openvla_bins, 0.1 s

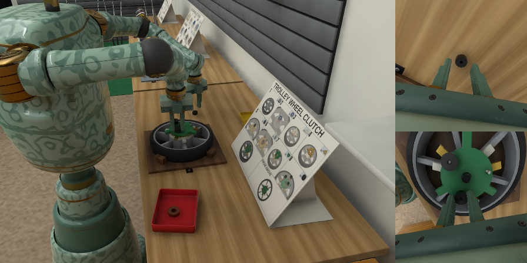R -72 -17 1157, 1 85 52, 99 -9 13, 22. L -13 -115 1456, 2 86 51, 82 -30 49, 36. Base. Camera 679, -1 -86 -51

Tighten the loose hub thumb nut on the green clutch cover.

128 128 128 128 164 150 0 128 128 128 128 128 128 84 128 128 128
